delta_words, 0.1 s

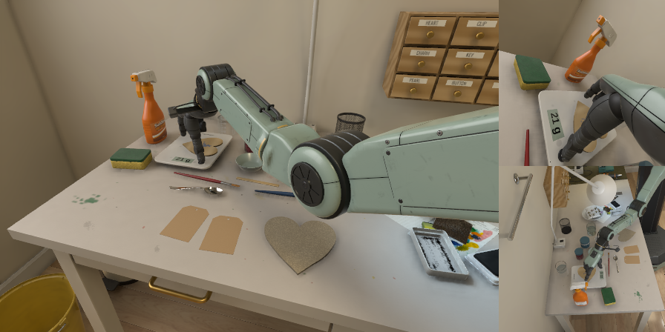R -166 357 725, -8 99 14, -50 -17 85, 83, tips 19 -13 147, 20 125 148, 8 52 89, -13 49 80. Camera 403, 0 51 86, 100 0 0

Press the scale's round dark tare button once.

R right 2 up 26 near 3 tipaway 0 close 1t500501500i500500501m500500500r500500500
